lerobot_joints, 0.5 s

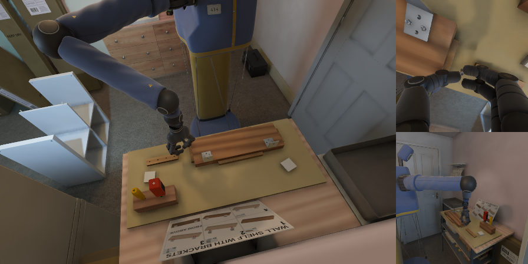R joints 98 56 -121 116 -66 -8 -139, 631 -365 77, 2 0 -100, 29 -96 1, 1, tips 0 -14 158, 15 11 161, -15 10 160. Torso joints 831. Camera 1126 -333 914, -57 7 -82, 23 97 -7
{"j1.pos": 98.2, "j2.pos": 56.2, "j3.pos": -121.3, "j4.pos": 116.4, "j5.pos": -65.6, "j6.pos": -7.7, "j7.pos": -139.2, "grip.pos": 1, "thumb_x.pos": 0.0, "thumb_y.pos": -13.6, "thumb_z.pos": 158.4, "index_x.pos": 15.2, "index_y.pos": 10.6, "index_z.pos": 160.5, "middle_x.pos": -15.2, "middle_y.pos": 10.2, "middle_z.pos": 159.6, "t1.pos": 830.5}

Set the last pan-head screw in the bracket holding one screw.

{"j1.pos": 98.1, "j2.pos": 45.2, "j3.pos": -118.0, "j4.pos": 118.8, "j5.pos": -67.6, "j6.pos": -6.1, "j7.pos": -126.1, "grip.pos": 0, "thumb_x.pos": 0.0, "thumb_y.pos": -13.4, "thumb_z.pos": 157.7, "index_x.pos": 15.2, "index_y.pos": 8.9, "index_z.pos": 159.8, "middle_x.pos": -15.2, "middle_y.pos": 10.8, "middle_z.pos": 159.0, "t1.pos": 826.6}
